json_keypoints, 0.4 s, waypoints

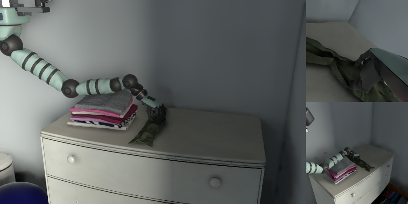R 769 65 867, 13 0 -99, 99 -2 13, 26, tips 15 16 124, 23 71 126, 5 43 74, -11 40 66, -27 37 59. Base. Camera 1130 -1313 1447, -26 91 -32, 96 27 1
{"arm": {"points": [753.0, 65.3, 986.2, 746.0, 65.2, 864.2, 791.3, 64.3, 870.2], "thumb": [14.9, 16.5, 123.9], "index": [22.6, 71.1, 125.6], "middle": [5.0, 43.4, 74.3], "ring": [-11.3, 40.3, 66.0], "little": [-27.0, 37.3, 59.5]}, "base": [0.0, 0.0, 0.000]}

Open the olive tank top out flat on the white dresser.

{"arm": {"points": [766.9, 64.1, 983.1, 739.1, 65.0, 862.1, 802.7, 63.7, 864.2], "thumb": [14.9, 2.6, 123.7], "index": [23.7, 79.7, 125.6], "middle": [5.0, 43.4, 74.4], "ring": [-11.4, 40.4, 65.4], "little": [-27.0, 37.3, 58.8]}}
